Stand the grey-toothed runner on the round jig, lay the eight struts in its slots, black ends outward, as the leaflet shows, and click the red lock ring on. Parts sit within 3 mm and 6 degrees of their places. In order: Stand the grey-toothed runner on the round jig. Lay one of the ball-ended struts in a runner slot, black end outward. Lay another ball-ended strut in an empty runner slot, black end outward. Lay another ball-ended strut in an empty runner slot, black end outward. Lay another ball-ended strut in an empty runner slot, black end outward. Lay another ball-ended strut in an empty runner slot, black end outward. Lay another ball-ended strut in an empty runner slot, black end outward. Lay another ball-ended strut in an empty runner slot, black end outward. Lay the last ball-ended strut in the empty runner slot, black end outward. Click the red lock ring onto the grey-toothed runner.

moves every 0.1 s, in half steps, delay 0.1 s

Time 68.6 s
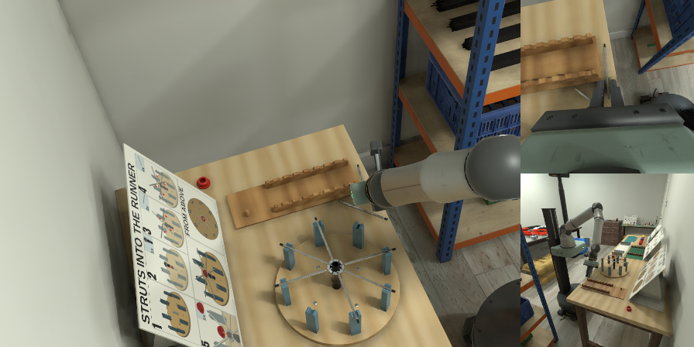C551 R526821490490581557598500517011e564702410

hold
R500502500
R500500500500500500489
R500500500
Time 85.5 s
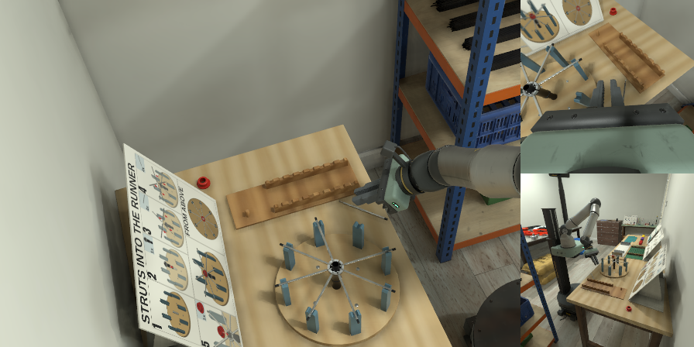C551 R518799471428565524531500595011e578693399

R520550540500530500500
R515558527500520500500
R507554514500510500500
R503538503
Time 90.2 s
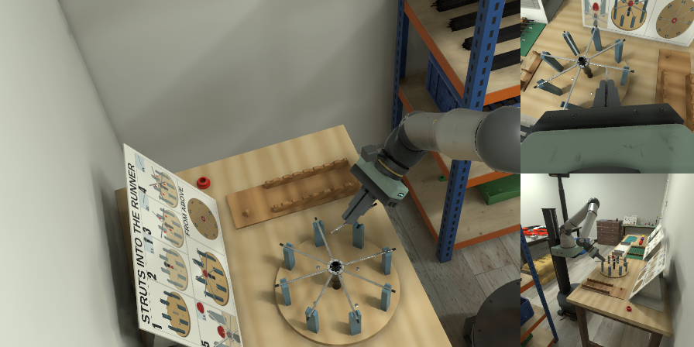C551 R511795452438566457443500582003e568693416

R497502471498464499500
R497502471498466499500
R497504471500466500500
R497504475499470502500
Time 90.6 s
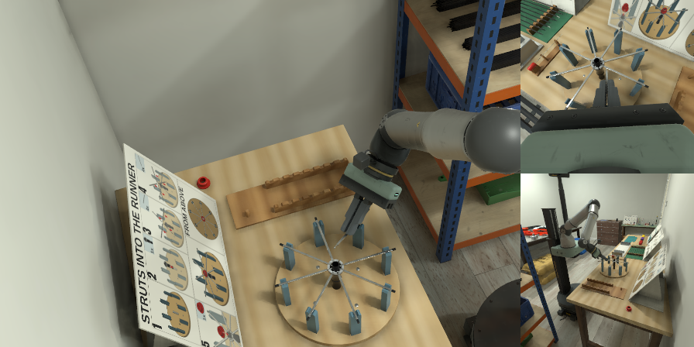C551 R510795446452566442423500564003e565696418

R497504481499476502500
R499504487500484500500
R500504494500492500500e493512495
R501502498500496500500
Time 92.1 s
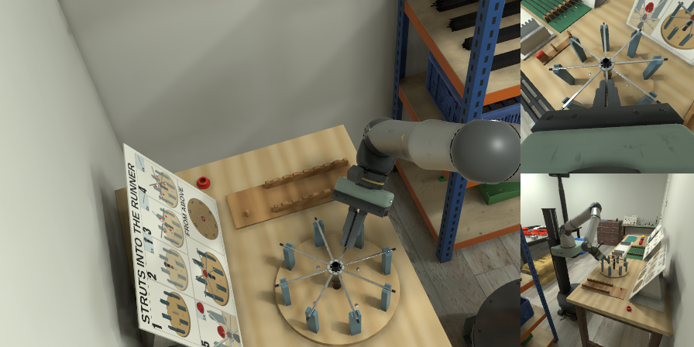C551 R510800441463565434413500549003e561702418

hold
R500504500500500500515
R500504500500500500508
hold
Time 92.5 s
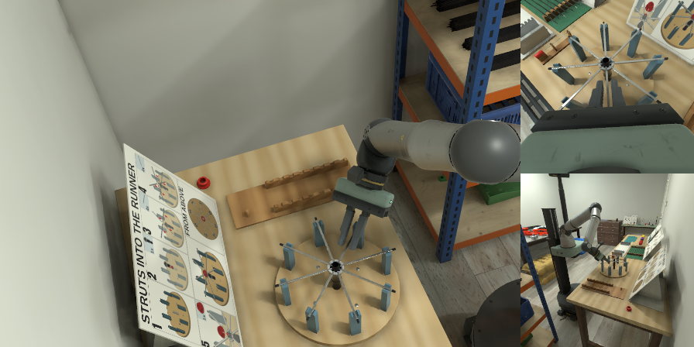C551 R510801441463565434413500549018e560702419

hold
R500494500
R495474502500502500500
R487456510500504500500
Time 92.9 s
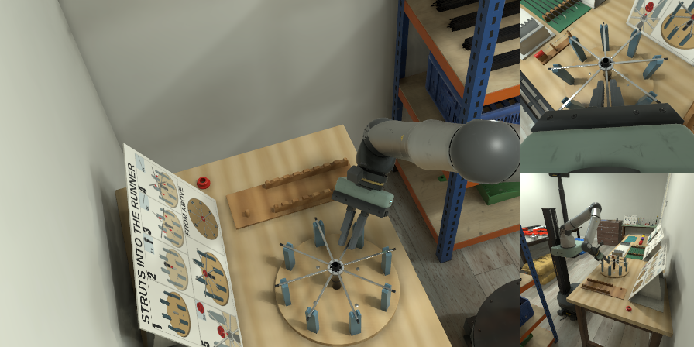C551 R510800441462565434413500550011e560702419

R463458533500512500500
R435472556497520501500
R422492566497522501500e474524533
R419508567499524502525e468538532
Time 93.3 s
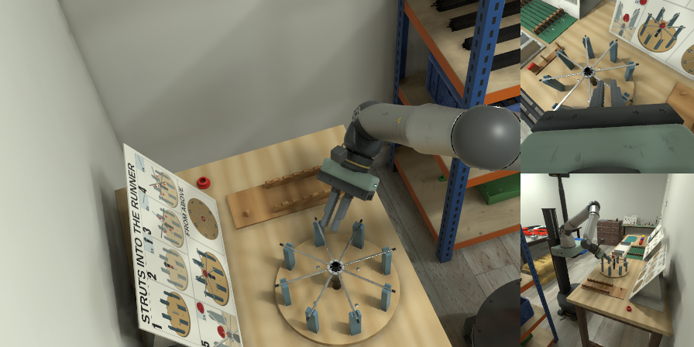C551 R499792450455565438419500559011e561699422

R419518567499524504500e466542536
R421522568499524504500e469542539
R422524570499524504500e471544540
R421526568499524504500
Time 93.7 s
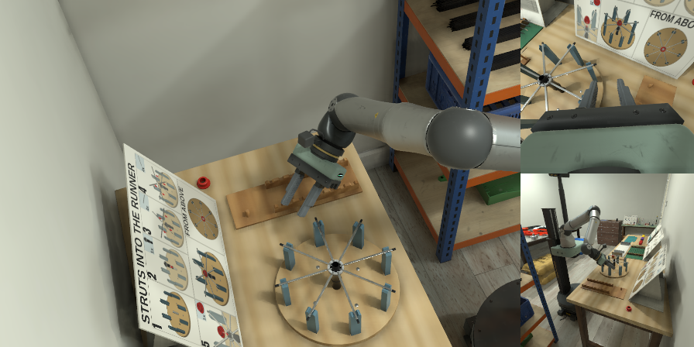C551 R481796465444563446431500572036e554708430

R421526568499526502500
R423526568499526502500
R423526568500524504500
R422526570500524504500
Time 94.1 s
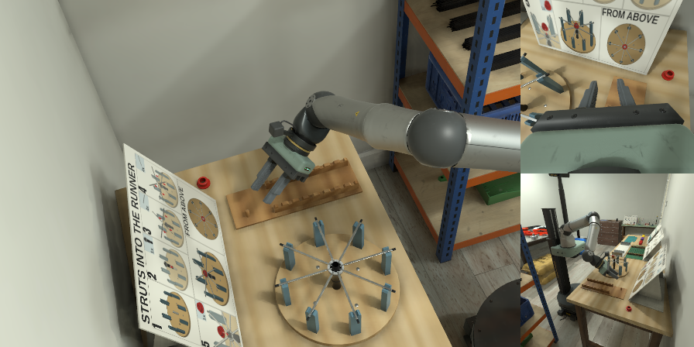C551 R464801479435562457445500583036e548718440

R423526568499526504500
R423526568499526504500
R423528568499524502500
R428526566499524502500
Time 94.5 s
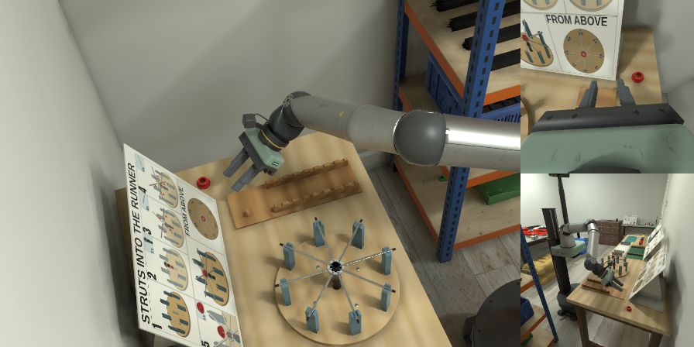C551 R446807494427560469461500592036e545730451

R439524555499522504500
R451520543500516504500
R467516530501510503500
R483512517500508500500
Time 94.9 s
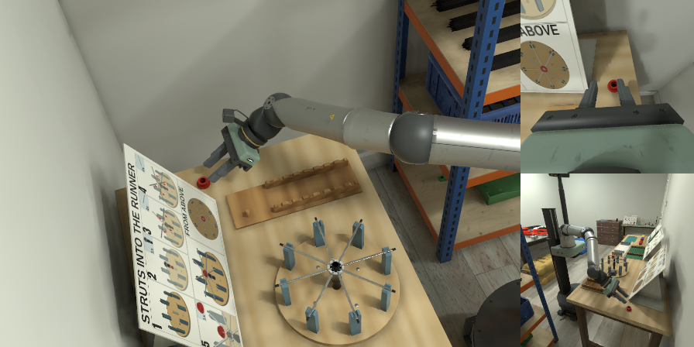C551 R434812505422559478474500596036e544744463

R493508508
R496504505
hold
hold
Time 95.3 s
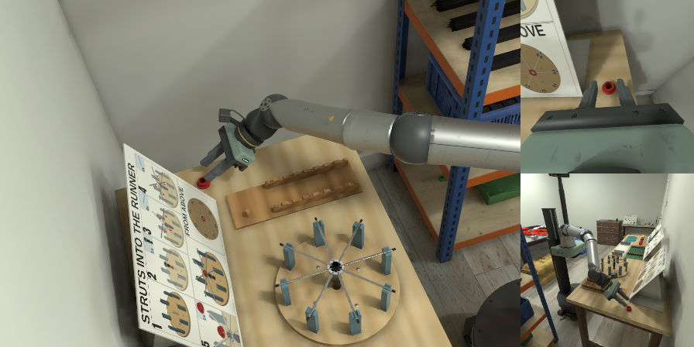C551 R432813507422559480476501597036e545748466

hold
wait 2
R486514497
R476526495501500503500
R479532494
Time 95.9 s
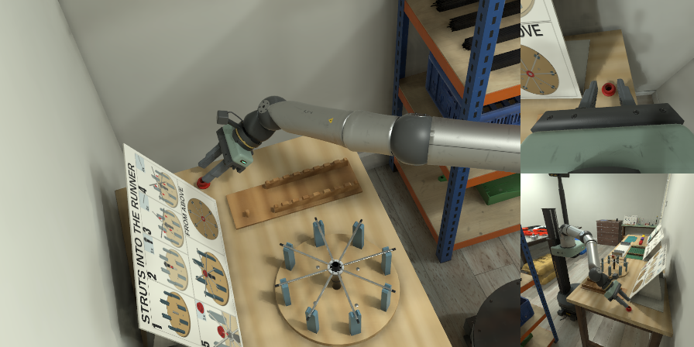C551 R430815506422559481476500597036e545750467

R486526497
R492522499
R497516501
R500508500
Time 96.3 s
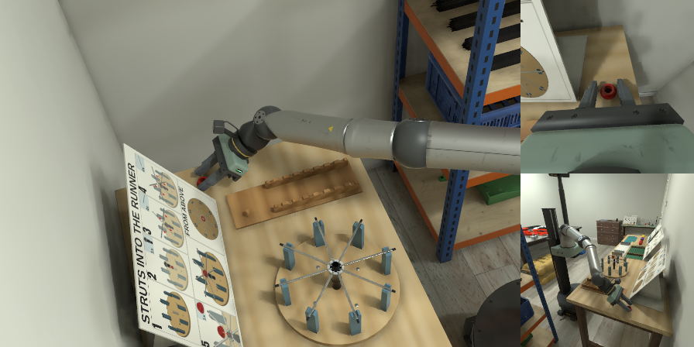C551 R427821506421558481476500597036e547758471

hold
hold
R500500500500500500464
hold
hold
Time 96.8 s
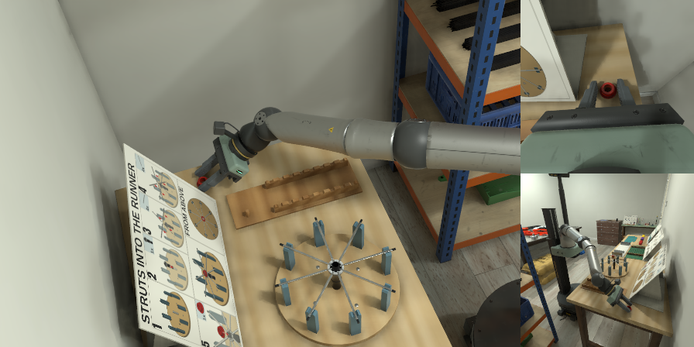C551 R427821506421558481476500597025e547759472

hold
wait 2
R501472498
R503444497
R518430481
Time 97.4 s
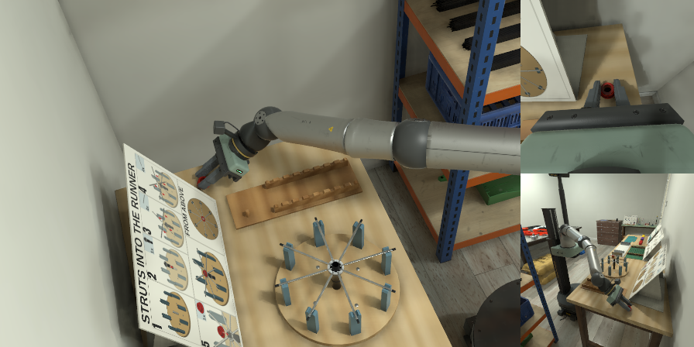C551 R427819506421558481476500597023e546757471

R536436463
R553452442501502498500e492404396
R567472430501504498500e502412391
R572482423
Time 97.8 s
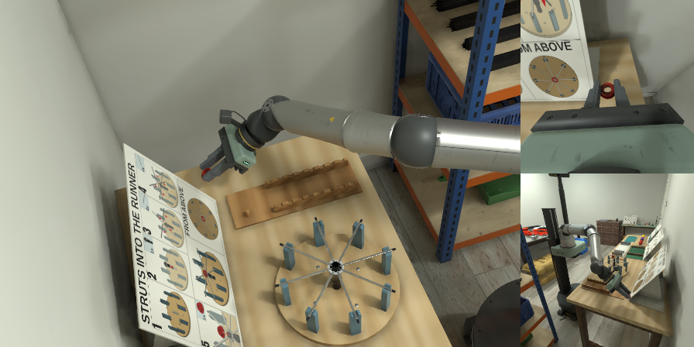C551 R435806498421558481477500597023e544737454

R573482424501502498500
R571482425501502498500
R572482423500502500500
R573484426498504499500
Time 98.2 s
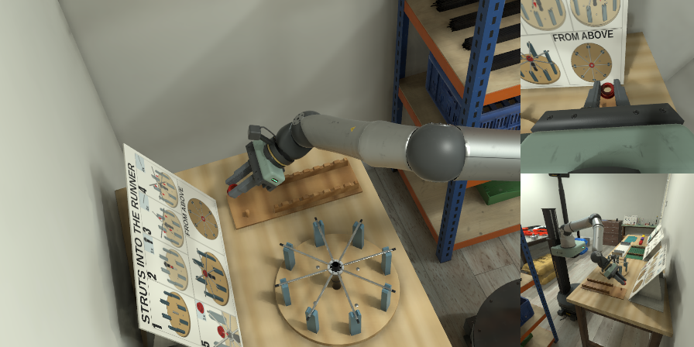C551 R451801482420558484479499598023e549720433

R571484425
R571482425501502498500
R571482425e548454429
R572482423500502500500
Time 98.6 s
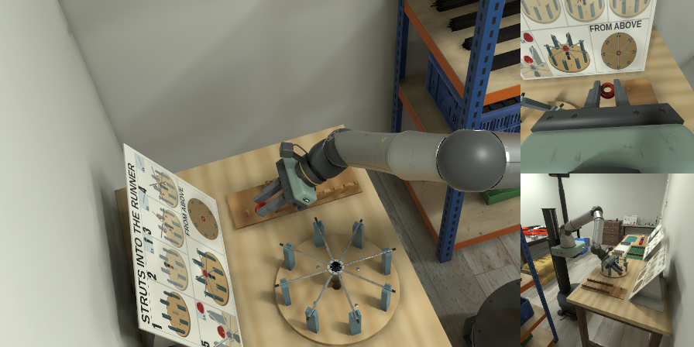C551 R467797465420558485482500598023e558707418

R572482423500504500500
R572482427500504500500
R570482427
R571484425500502500500
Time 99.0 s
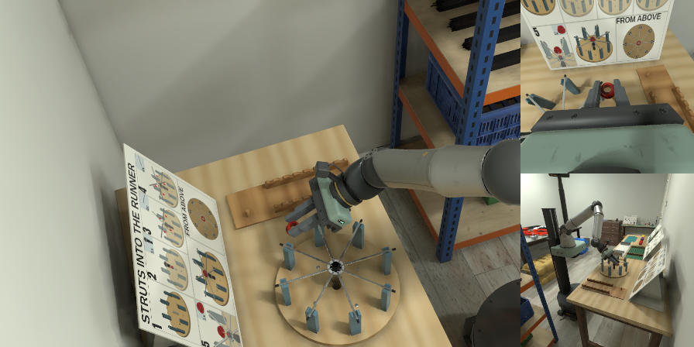C551 R484793449419558487484500599023e571697404

R568486428500504500500
R556500441
R542512454
R523520475
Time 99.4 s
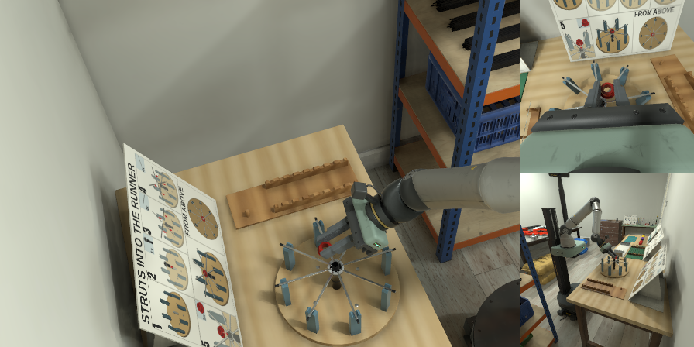C551 R498790434419558489486500599023e585690394

R507520492
R500516500
R500508500
hold
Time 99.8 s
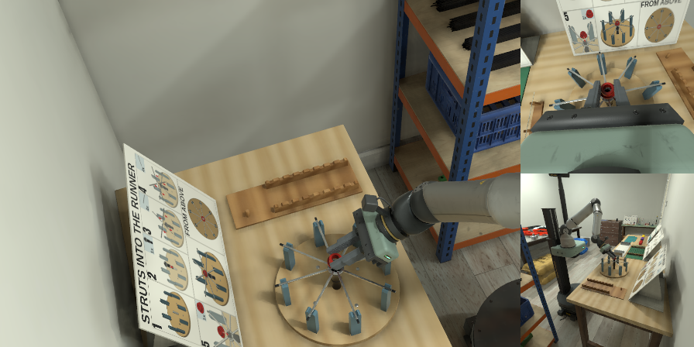C551 R501794431419558489486500599023e586693390

hold
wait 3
R499506497501502498500
R499514497
R499516497
